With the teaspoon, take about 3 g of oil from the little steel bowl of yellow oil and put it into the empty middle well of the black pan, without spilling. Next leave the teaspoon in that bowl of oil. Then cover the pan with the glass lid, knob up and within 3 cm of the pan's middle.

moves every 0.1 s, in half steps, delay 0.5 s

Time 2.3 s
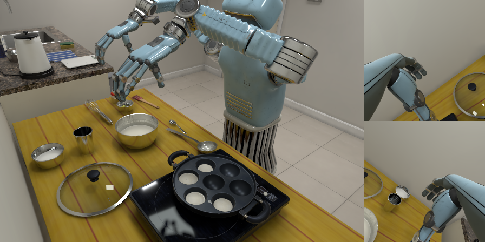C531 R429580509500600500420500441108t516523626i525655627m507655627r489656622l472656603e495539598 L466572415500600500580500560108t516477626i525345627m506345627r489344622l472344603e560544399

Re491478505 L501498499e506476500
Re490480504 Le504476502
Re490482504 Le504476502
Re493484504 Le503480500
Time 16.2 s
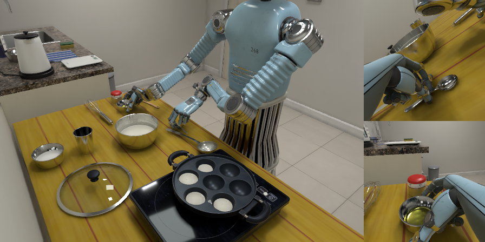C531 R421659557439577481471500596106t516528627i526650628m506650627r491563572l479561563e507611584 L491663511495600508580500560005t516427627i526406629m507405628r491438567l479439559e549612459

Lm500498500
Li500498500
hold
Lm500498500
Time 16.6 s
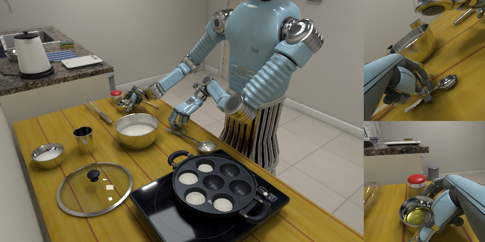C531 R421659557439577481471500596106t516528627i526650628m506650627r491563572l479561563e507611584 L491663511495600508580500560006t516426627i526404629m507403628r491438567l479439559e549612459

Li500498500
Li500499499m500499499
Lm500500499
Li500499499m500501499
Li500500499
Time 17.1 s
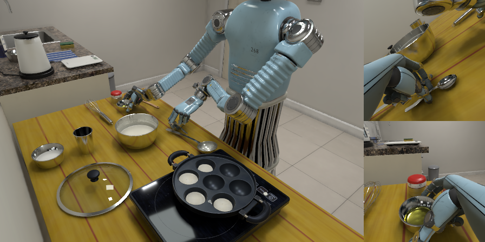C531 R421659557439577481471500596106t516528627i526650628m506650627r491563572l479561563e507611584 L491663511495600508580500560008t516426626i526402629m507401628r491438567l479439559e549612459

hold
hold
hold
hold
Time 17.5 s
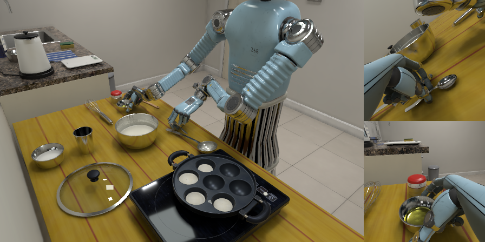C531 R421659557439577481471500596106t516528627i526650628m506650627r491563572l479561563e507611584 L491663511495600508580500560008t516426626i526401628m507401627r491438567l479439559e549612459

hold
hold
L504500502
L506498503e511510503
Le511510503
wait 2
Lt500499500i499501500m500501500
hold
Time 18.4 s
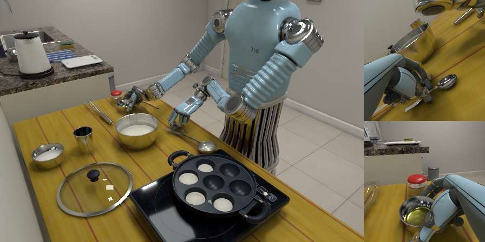C531 R421659557439577481471500596106t516528627i526650628m506650627r491563572l479561563e507611584 L492662512495600508580500560008t516426627i526401627m507401627r491438567l479439559e550613460

hold
Lt500499500i500501500m500501500
Li500501500
Lt500499500
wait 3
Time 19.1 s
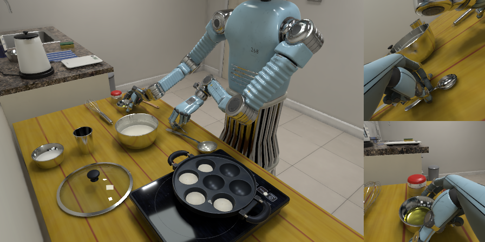C531 R421659557439577481471500596106t516528627i526650628m506650627r491563572l479561563e507611584 L492662512495600507580500560006t516425627i525402627m507402627r491438567l479439559e551613460

Lt500499500i500499500m500499500
hold
hold
Li500499500m500499500
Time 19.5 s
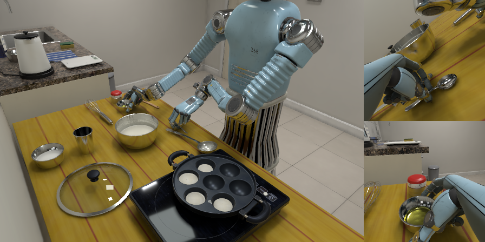C531 R421659557439577481471500596106t516528627i526650628m506650627r491563572l479561563e507611584 L492662512495600507580500560005t516424627i525403627m507403627r491438567l479439559e551613460

Lt501499500i500499500m500499500
Li500499500m500499500
Li500499500m500499500
Lt500499500i500499500m500499500
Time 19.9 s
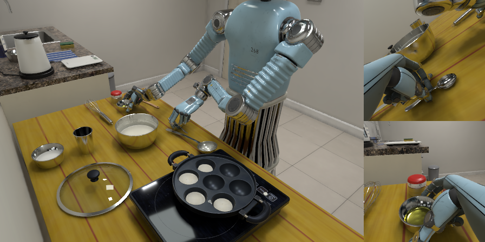C531 R421659557439577481471500596106t516528627i526650628m506650627r491563572l479561563e507611584 L492662512495600507580500560005t516424627i525402627m507402627r491438567l479439559e551613460

Li500499500m500499500
Lt500499500i500499500m500499500
Li500499500m500499500
Lt500499500i500499500m500499500
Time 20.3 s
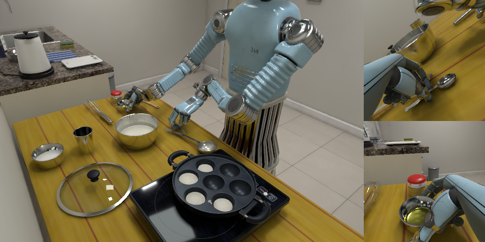C531 R421659557439577481471500596106t516528627i526650628m506650627r491563572l479561563e507611584 L492662512495600507580500560006t517423627i525401627m507400627r491438567l479439559e551613460

Lt500497499i500499500m500499500
Li500499500m500499500
Lt500497499i500499500m500499500
Lt500499500i500499500m500499500
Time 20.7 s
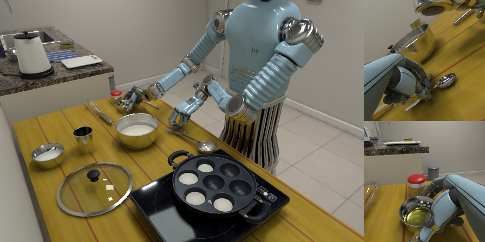C531 R421659557439577481471500596106t516528627i526650628m506650627r491563572l479561563e507611584 L492662512495600507580500560006t517422627i525400628m507399627r491438567l479439559e551613460

Lt500499500i500499500m500499500
Li500502499m499502499
Lt501497499
hold
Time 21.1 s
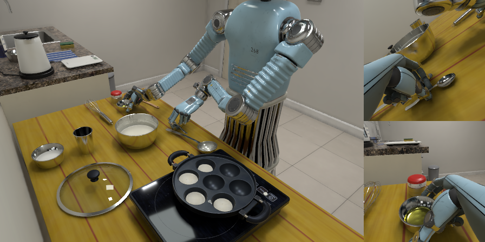C531 R421659557439577481471500596106t516528627i526650628m506650627r491563572l479561563e507611584 L492662512495600507580500560005t517419626i525398628m507398627r491438567l479439559e551613460

Li500502499m500502499
Lt500497499
hold
Lt500498499i500501500
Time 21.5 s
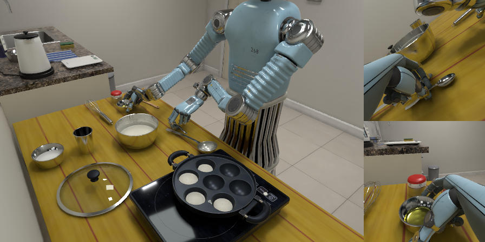C531 R421659557439577481471500596106t516528627i526650628m506650627r491563572l479561563e507611584 L492662512495600507580500560004t517419626i525399627m507399627r491438567l479439559e551613460

hold
hold
hold
Lt500501500i500498500m500499500
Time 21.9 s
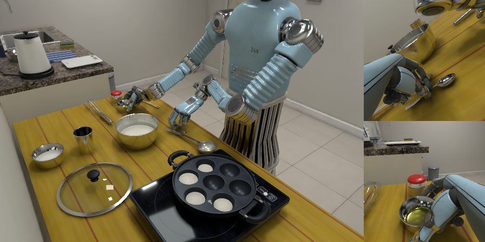C531 R421659557439577481471500596106t516528627i526650628m506650627r491563572l479561563e507611584 L492662512495600507580500560002t518418626i526399626m507399626r491438567l479439559e551613460

hold
hold
Lt500501500i500498500m500499499
Lm500499500
Lm500499500
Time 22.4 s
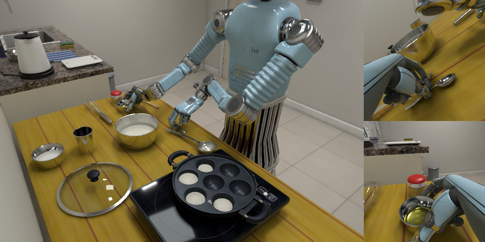C531 R421659557439577481471500596106t516528627i526650628m506650627r491563572l479561563e507611584 L492662512495600507580500560003t518418625i526398627m507399626r491438567l479439559e551613460

Lt500501500i500499500m500498500
Lt499502501m500498501
Lm500498501
Lt500501500
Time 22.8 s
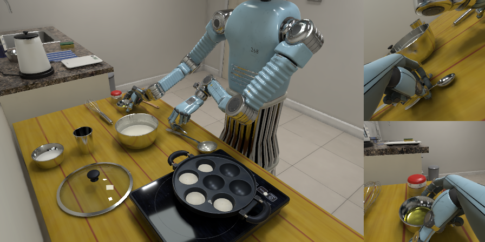C531 R421659557439577481471500596106t516528627i526650628m506650627r491563572l479561563e507611584 L492662512495600507580500560005t518419625i526396627m507398626r491438567l479439559e551613460

Lt500501500m500498500
hold
Lt500499500
L500502500t500499500m500500501
Le511508503
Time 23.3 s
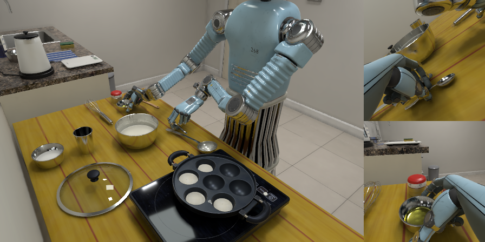C531 R421659557439577481471500596106t516528627i526650628m506650627r491563572l479561563e507611584 L492662512495600507580500560009t517421626i526395627m507395627r491438567l479439559e551613460

Lt500501500
L501500499
hold
Lt500499500
Lt500499500
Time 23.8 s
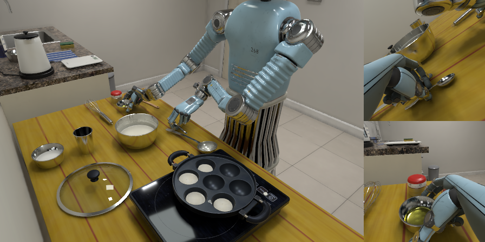C531 R421659557439577481471500596106t516528627i526650628m506650627r491563572l479561563e507611584 L491663512495600508580500560010t517421626i526395627m507394627r491438567l479439559e552614461

hold
Le507504502
Lt500501500
hold
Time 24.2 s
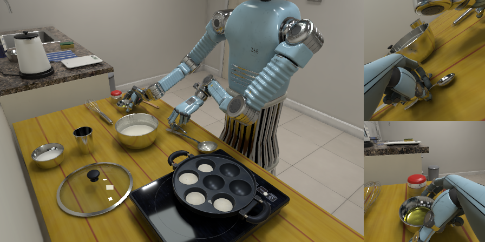C531 R421659557439577481471500596106t516528627i526650628m506650627r491563572l479561563e507611584 L492663512495600507580500560010t517421626i526395627m507394628r491438567l479439559e552614461

hold
L501500501t500499500e513508505
L504500502t500499500e517512506
L504500502e511508503
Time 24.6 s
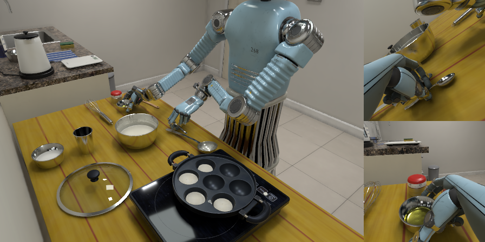C531 R421659557439577481471500596106t516528627i526650628m506650627r491563572l479561563e507611584 L492663512495600507580500560010t517421626i526395627m507394627r491438567l479439559e553615461

Lt500501500
Lt500501500
hold
Lt500499500
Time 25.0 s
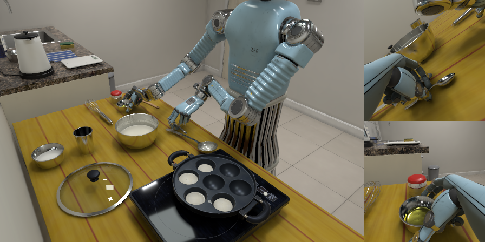C531 R421659557439577481471500596106t516528627i526650628m506650627r491563572l479561563e507611584 L492663512495600507580500560010t517421626i526395627m507394627r491438567l479439559e555616462

Li500501501m500499500
Li500502500
Lt500499500
Lt500499500i500502500
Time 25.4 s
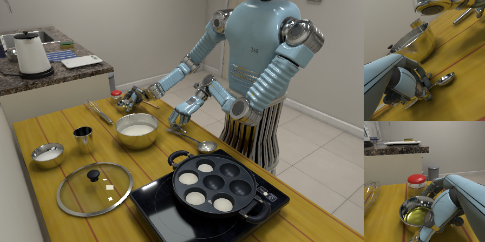C531 R421659557439577481471500596106t516528627i526650628m506650627r491563572l479561563e507611584 L492663512495600507580500560010t517421626i526395627m507394627r491438567l479439559e556617462

Li500502500
Lt500499500
Li499502500
Lt500499500
Lt501497499i500502499
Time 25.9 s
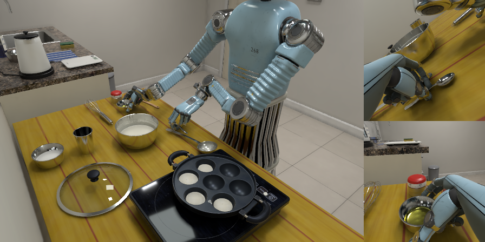C531 R421659557439577481471500596106t516528627i526650628m506650627r491563572l479561563e507611584 L492663512495600507580500560008t517420626i526397627m507394627r491438567l479439559e556616462

hold
Li500502499
Lt500498499
hold
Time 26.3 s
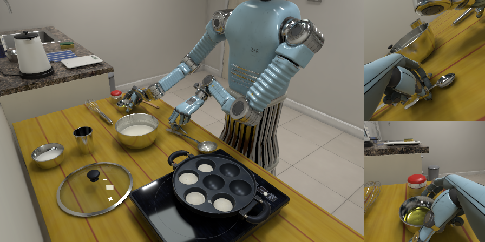C531 R421659557439577481471500596106t516528627i526650628m506650627r491563572l479561563e507611584 L492663512495600507580500560007t517420626i525399627m507394627r491438567l479439559e556616462

Lt500501500i500499500
hold
Li500499500
Li500499500
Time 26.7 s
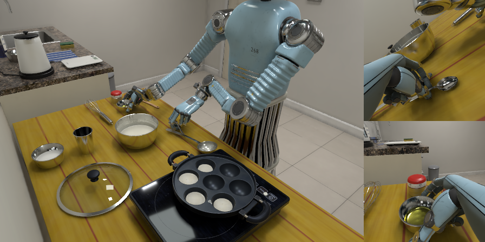C531 R421659557439577481471500596106t516528627i526650628m506650627r491563572l479561563e507611584 L492663512495600507580500560005t517418625i525400626m507393627r491438567l479439559e556616462

Li500498500
hold
hold
Li500498500
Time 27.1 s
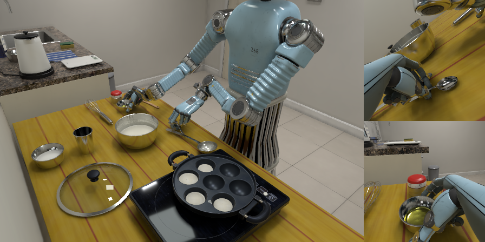C531 R421659557439577481471500596106t516528627i526650628m506650627r491563572l479561563e507611584 L492663512495600507580500560006t517419625i525399626m507393627r491438567l479439559e556616462

hold
hold
Li500498500m500501500
L500500500499506499500
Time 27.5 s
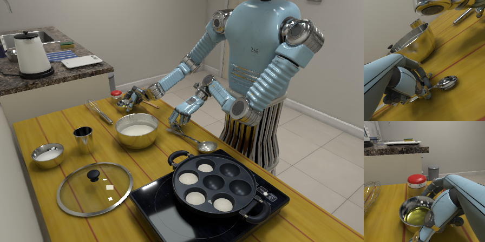C531 R421659557439577481471500596106t516528627i526650628m506650627r491563572l479561563e507611584 L492663512495600507580500560007t517419625i525397626m507393627r491438567l479439559e556616462

L500498500497514497500e512506489
L500498500496520498500i500499500
L500500500496522498500m500499500
L500500500496518498500
